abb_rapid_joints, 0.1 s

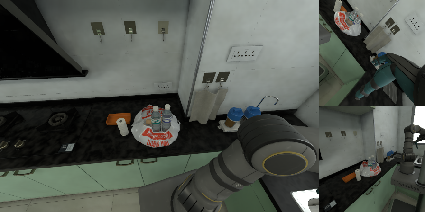R joints 64 16 -57 95 45 96 -123, 17 -350 290, 0 0 -100, 100 -4 0, 81, tips 13 -10 103, 18 89 104, 3 90 105. Torso joints 552. Base. Head -16 44. Camera 17 135 728, 69 -20 -69, -28 -96 0
MoveAbsJ [64.1,16.0,-56.7,94.9,45.1,96.3,-122.6], vmax, fine, tool0;
g_MoveTo 80.6;
Set_thumb [12.6,-10.3,103.3];
Set_index [17.8,89.0,104.3];
Set_middle [3.4,89.6,105.3];
Set_torso [551.6];
Set_base [0.0,0.0,0.0];
Set_head [-16.1,44.0];

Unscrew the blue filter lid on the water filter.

MoveAbsJ [51.8,9.2,-55.4,101.9,45.8,78.6,-103.2], vmax, fine, tool0;
Set_base [0.0,-0.1,0.0];
Set_head [-16.2,44.0];
